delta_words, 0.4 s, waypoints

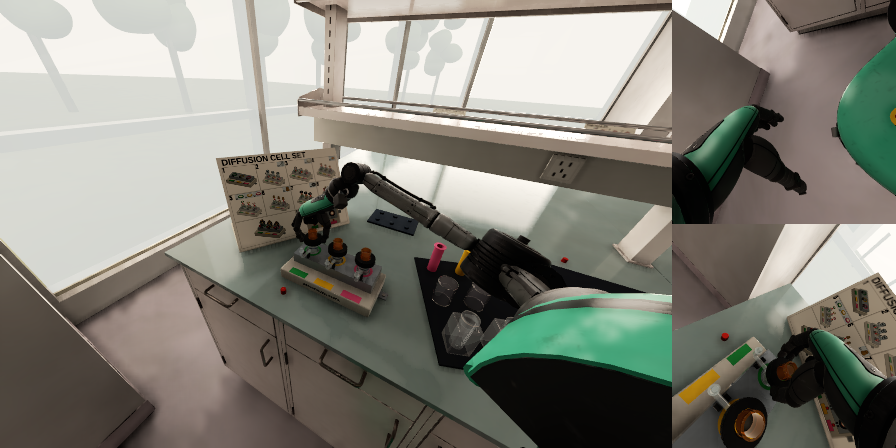R -47 378 508, 0 100 0, -98 0 20, 45, tips 13 16 124, 24 74 125, 7 76 125, -10 40 64, -21 39 58. L -311 921 -183, -7 98 -20, 47 -14 -87, 96, tips 15 12 123, 21 -106 124, 4 -106 125, -13 -107 122, -28 -104 102. Base. Head -32 28. Camera 1340, 3 54 84, 100 -5 0

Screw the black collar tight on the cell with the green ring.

R left 1 up 1 away 1 cw 18 close 17t507532492i498486497m499484495r500500496l501501497 L right 0 B500500500 E501500
